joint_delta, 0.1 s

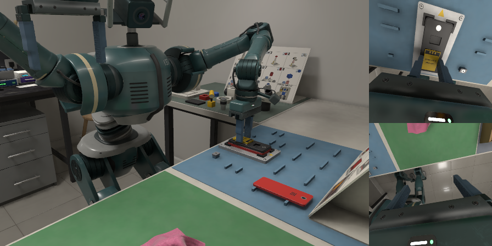R joints 7 134 21 99 -41 106 -158, 311 -356 1140, 0 0 -100, 0 -100 0, 110. L joints 121 38 -118 118 -72 72 -111, 385 140 865, 0 0 -100, -3 -100 0, 35. Torso joints 258. Base. Camera 796 -591 1195, -63 70 -33, 74 67 0

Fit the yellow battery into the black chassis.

L499500499500499499501515 B500500500
